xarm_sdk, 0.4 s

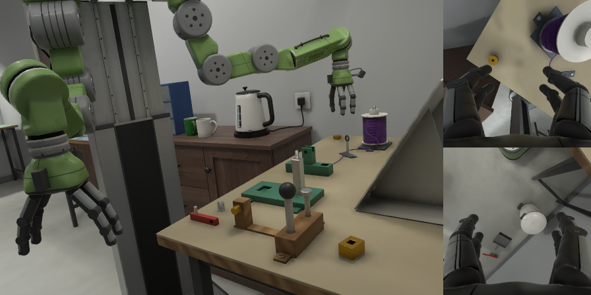R 460 -315 80, 0 0 -100, 57 82 0, 126, tips 18 -74 147, 18 74 147, -18 74 147, -18 -74 147. L 254 698 132, 0 0 -100, 84 -55 0, 86, tips 19 51 147, 18 -51 147, -18 -51 147, -18 51 147. Base. Camera 1053 -365 322, -82 52 -22, 55 82 -12
right.set_servo_cartesian([460.2, -314.7, 79.9, 179.8, 0.1, 145.4])
right.set_gripper_position(850)
right.move_thumb(18.4, -73.8, 146.7)
right.move_index(18.4, 73.7, 146.7)
right.move_middle(-18.4, 73.7, 146.7)
right.move_ring(-18.4, -73.7, 146.7)
left.set_servo_cartesian([254.4, 698.1, 132.1, 179.8, 0.0, 56.7])
left.set_gripper_position(580)
left.move_thumb(18.6, 51.1, 146.6)
left.move_index(18.4, -50.9, 146.8)
left.move_middle(-18.4, -50.5, 146.7)
left.move_ring(-18.4, 50.9, 146.7)
base.move(0.0, 0.0, 0.0)

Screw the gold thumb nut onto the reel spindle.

right.set_servo_cartesian([460.6, -313.8, 79.8, 179.9, 0.1, 145.4])
left.set_servo_cartesian([198.0, 734.6, 64.7, 179.9, 0.1, 78.8])
left.set_gripper_position(581)
left.move_thumb(18.6, 51.6, 146.5)
left.move_index(18.4, -51.1, 146.6)
left.move_middle(-18.4, -50.7, 146.5)
left.move_ring(-18.4, 51.9, 146.7)
base.move(-0.1, 0.0, 0.0)
